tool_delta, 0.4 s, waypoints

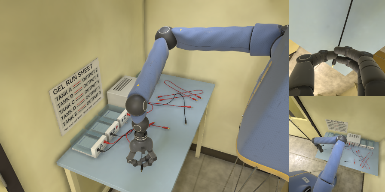R -31 933 789, 0 100 -1, 98 0 22, 0, tips 0 -11 159, 15 1 158, -15 11 161. Base. Camera 1016, -1 55 83, 100 2 0

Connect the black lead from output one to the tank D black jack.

R490495500t500507496i500497498m500493497 B500500500
